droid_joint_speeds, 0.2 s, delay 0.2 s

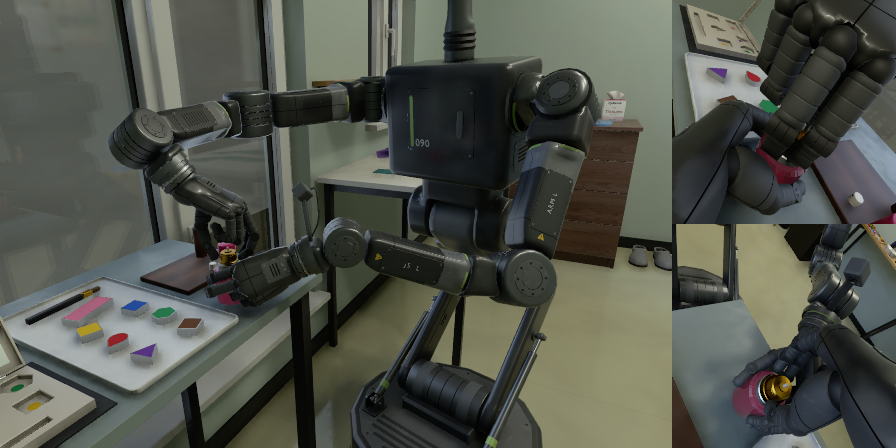R joints 93 16 -89 42 124 -102 -108, 552 -121 88, -2 0 -100, -73 68 1, 32, tips 15 23 124, 23 70 125, 6 71 126, -10 40 66, -21 39 60. L joints 37 5 -43 89 22 -40 75, 555 -135 34, 9 -88 -46, -99 -10 -1, 36, tips 16 -19 124, 23 -68 125, 6 -73 125, -11 -43 56, -22 -42 51. Torso joints 230. Base. Camera 932 493 369, -69 -65 -32, -68 73 -2

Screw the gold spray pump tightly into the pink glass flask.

[-0.01, 0.05, 0.02, 0.07, 0.00, 0.08, 0.07, 0.79, -0.004, 0.015, 0.000, 0.000, -0.010, 0.000, 0.000, -0.008, 0.002, 0.000, 0.000, 0.000, 0.000, 0.000, 0.000, 0.00, 0.00, 0.00, 0.00, 0.00, 0.00, 0.00, 0.78, 0.000, 0.000, 0.000, 0.000, 0.000, 0.000, 0.000, 0.000, 0.000, 0.000, 0.000, 0.000, 0.000, 0.000, 0.000, 0.000, 0.000, 0.000, 0.00]
